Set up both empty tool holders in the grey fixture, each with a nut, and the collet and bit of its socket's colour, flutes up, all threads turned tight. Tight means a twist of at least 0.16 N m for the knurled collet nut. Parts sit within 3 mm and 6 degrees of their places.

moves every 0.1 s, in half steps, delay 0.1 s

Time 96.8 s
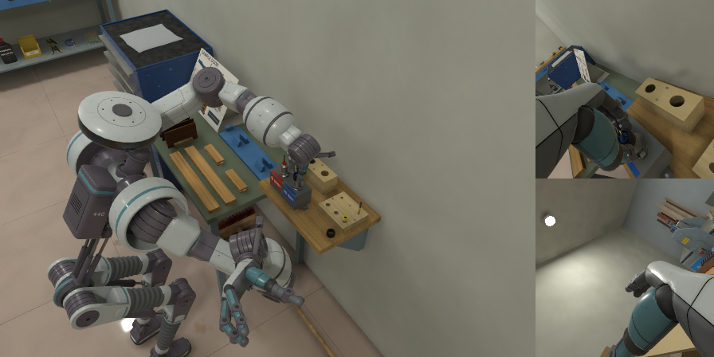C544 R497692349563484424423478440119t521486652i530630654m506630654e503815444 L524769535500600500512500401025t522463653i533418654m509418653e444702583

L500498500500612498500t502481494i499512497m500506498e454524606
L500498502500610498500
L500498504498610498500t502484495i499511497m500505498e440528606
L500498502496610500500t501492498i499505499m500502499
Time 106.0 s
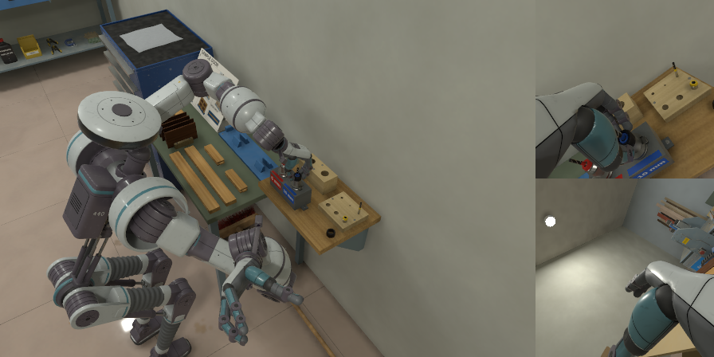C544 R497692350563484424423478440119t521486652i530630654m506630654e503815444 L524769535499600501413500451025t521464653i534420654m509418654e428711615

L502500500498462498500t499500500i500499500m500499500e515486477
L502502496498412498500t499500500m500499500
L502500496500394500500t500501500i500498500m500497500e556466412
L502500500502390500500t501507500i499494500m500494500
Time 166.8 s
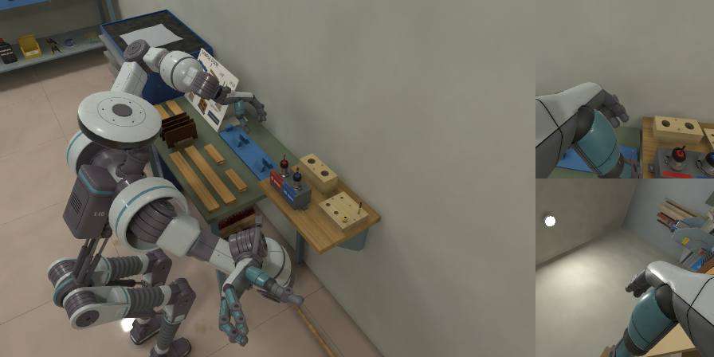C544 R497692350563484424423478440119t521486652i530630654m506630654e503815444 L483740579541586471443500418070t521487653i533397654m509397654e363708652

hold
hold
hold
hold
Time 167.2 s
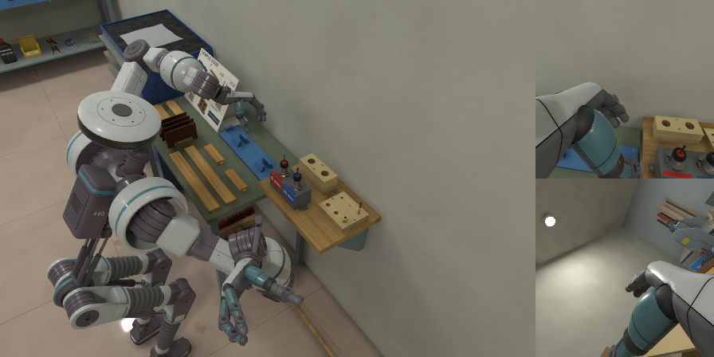C544 R497692350563484424423478440119t521486652i530630654m506630654e503815444 L483740579541586471443500418070t521487653i533397654m509397654e363708652

hold
hold
hold
hold
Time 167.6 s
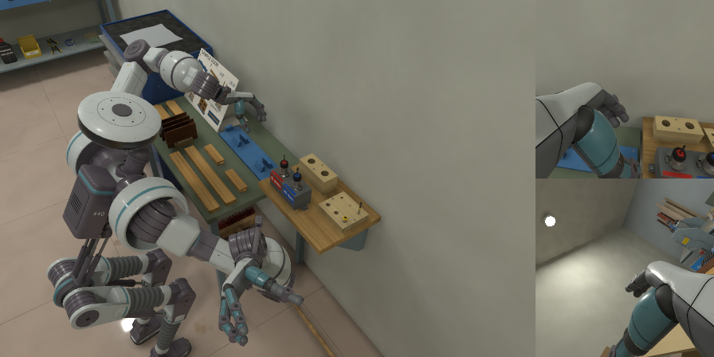C544 R497692350563484424423478440119t521486652i530630654m506630654e503815444 L483740579541586471443500418070t521487653i533397654m509397654e363708652

hold
hold
hold
hold
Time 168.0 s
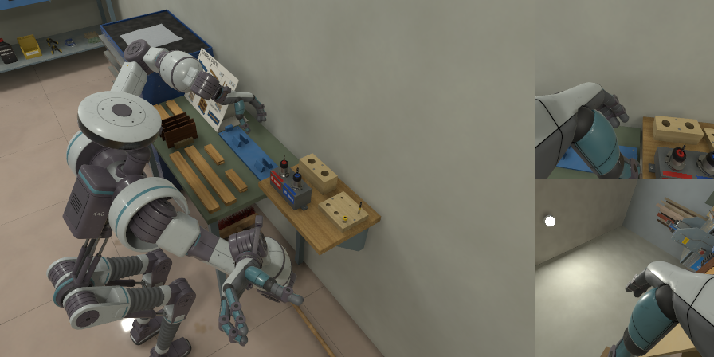C544 R497692350563484424423478440119t521486652i530630654m506630654e503815444 L483740579541587471443500418070t521487653i533397654m509397654e363708652

done
